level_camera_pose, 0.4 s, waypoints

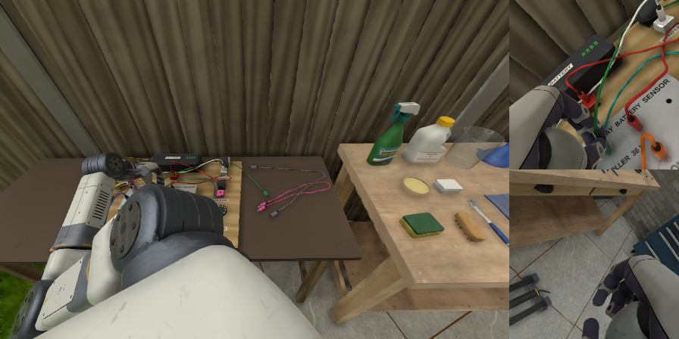R 538 356 -304, 0 100 0, 85 1 52, 6, tips 18 32 106, 18 62 108, 7 44 74, -10 40 66, -22 39 59. L -367 554 495, 6 100 0, -17 1 -99, 0, tips 18 -47 121, 22 -64 128, 7 -59 124, -10 -43 56, -22 -42 51. Base. Head 58 43. Camera 1448, 0 69 73, 100 0 0
R634589174500600500585501552006t500500500i500500500m500500500r500500500l500500500 L408639374506600500483501401000t500500500i500500500m500500500r500500500l500500500 B500500500 E500500

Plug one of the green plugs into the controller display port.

R634589174500600500585500552007 L407639373506600499483500401013t492522507i499508498m499504500 E499500
